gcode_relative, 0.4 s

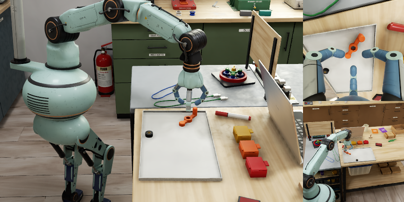R -201 -668 947, -1 0 -100, -26 -96 0, 45, tips 0 -31 132, 26 15 133, -26 15 132. Base. Camera -1341 -1021 1621, 80 36 -48, 40 -91 0

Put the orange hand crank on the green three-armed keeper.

G91 G1 X0.7 Y-0.7 Z-21.3 A0.1 B0.0 C-0.3 S45.5
